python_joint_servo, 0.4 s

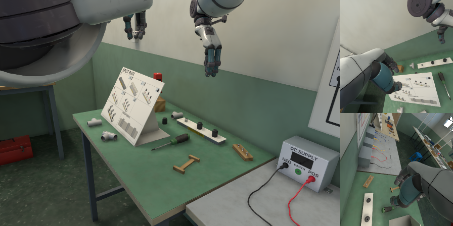R joints 124 24 -118 75 -66 108 8, 739 -179 333, 7 3 -100, -79 -61 -8, 44, tips 22 26 153, 29 90 155, 6 91 154. L joints 115 49 -81 121 67 -89 70, 650 127 453, 0 1 -100, -100 0 0, 35, tips 21 -31 153, 30 -86 155, 5 -86 155. Torso joints 524. Base. Camera -121 -499 496, 81 46 -37, 51 -86 4
right.servo_j([2.172, 0.420, -2.051, 1.317, -1.144, 1.890, 0.132])
right.gripper.move(0.044)
right.move_thumb(0.022, 0.026, 0.153)
right.move_index(0.029, 0.090, 0.155)
right.move_middle(0.006, 0.091, 0.154)
left.servo_j([2.000, 0.857, -1.414, 2.106, 1.171, -1.546, 1.224])
left.gripper.move(0.035)
left.move_thumb(0.021, -0.031, 0.153)
left.move_index(0.030, -0.086, 0.155)
left.move_middle(0.005, -0.086, 0.155)
torso.move(0.524)
base.move(0.000, 0.000, 0.000)

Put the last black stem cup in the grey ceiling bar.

right.servo_j([2.115, 0.341, -2.048, 1.152, -1.009, 1.857, 0.362])
left.servo_j([2.003, 0.855, -1.412, 2.104, 1.175, -1.548, 1.225])
left.move_thumb(0.022, -0.030, 0.153)
